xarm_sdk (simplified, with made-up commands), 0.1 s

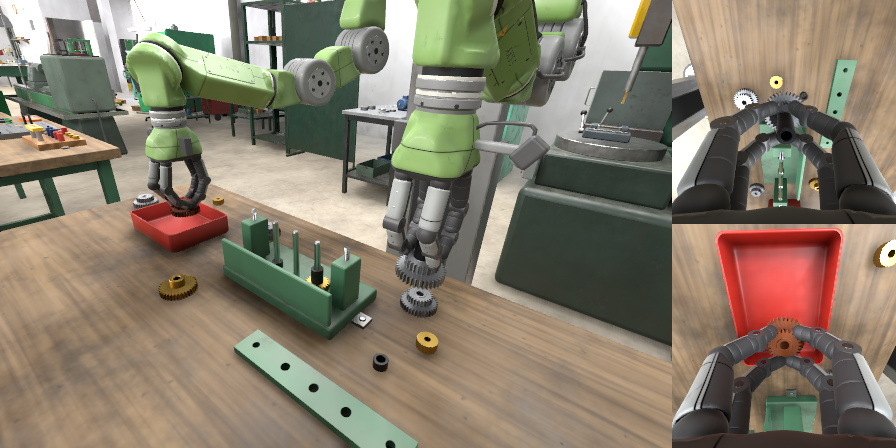R 519 -307 915, -1 1 -100, -100 1 1, 15, tips 19 -14 146, 18 17 146, -18 7 144, -18 -5 143. L 512 196 993, 0 0 -100, 100 -1 0, 9, tips 20 11 146, 18 -14 146, -18 -5 143, -18 7 144. Base. Camera 832 311 1176, -72 -54 -44, -61 79 3
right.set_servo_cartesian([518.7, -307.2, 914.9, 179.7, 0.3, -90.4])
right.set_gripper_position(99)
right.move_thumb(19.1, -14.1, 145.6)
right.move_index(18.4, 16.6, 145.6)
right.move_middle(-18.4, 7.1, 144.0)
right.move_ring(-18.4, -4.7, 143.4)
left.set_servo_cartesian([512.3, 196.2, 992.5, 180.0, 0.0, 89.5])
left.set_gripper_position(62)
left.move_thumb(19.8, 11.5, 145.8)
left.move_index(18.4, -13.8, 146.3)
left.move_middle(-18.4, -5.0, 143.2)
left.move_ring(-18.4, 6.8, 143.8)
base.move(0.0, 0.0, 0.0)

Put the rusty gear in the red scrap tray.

right.set_servo_cartesian([518.5, -307.9, 887.0, 179.8, 0.3, -90.4])
right.set_gripper_position(0)
right.move_thumb(16.8, 10.3, 131.9)
right.move_index(20.4, -18.1, 124.8)
right.move_middle(-15.4, -11.9, 133.9)
right.move_ring(-15.4, 12.4, 134.3)
left.set_servo_cartesian([512.3, 196.1, 993.7, 179.9, -0.1, 89.5])
left.set_gripper_position(0)
left.move_thumb(18.8, 3.4, 141.8)
left.move_index(18.4, 2.2, 139.3)
left.move_middle(-18.4, 2.0, 140.1)
left.move_ring(-18.4, -2.2, 139.7)
